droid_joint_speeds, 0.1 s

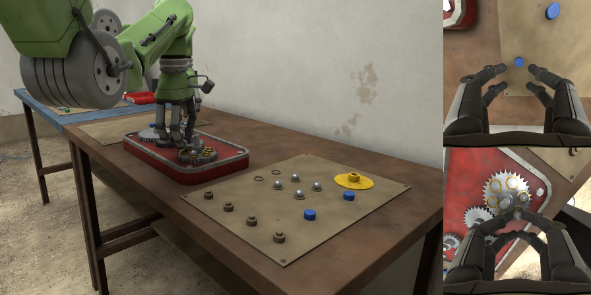R joints -36 -16 30 95 125 142 -51, 350 -2 858, 0 0 -100, -85 -52 0, 11, tips 18 -13 146, 18 14 146, -18 7 144, -18 -6 144. L joints 14 26 13 55 142 115 37, 581 326 832, 0 0 -100, 0 100 0, 36, tips 19 26 147, 18 -26 146, -18 -26 147, -18 25 147. Torso joints 770. Base. Camera -15 -624 1082, 59 74 -32, 78 -62 -1

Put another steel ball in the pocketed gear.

[0.00, 0.06, -0.11, -0.03, 0.12, -0.16, 0.12, 1.00, 0.000, 0.000, 0.000, 0.000, 0.000, 0.000, 0.000, 0.000, 0.000, 0.000, 0.000, 0.000, 0.00, 0.00, 0.00, 0.00, 0.00, 0.00, 0.00, 0.71, 0.000, 0.000, 0.000, 0.000, 0.000, 0.000, 0.000, 0.000, 0.000, 0.000, 0.000, 0.000, 0.000, 0.000, 0.000, 0.00]
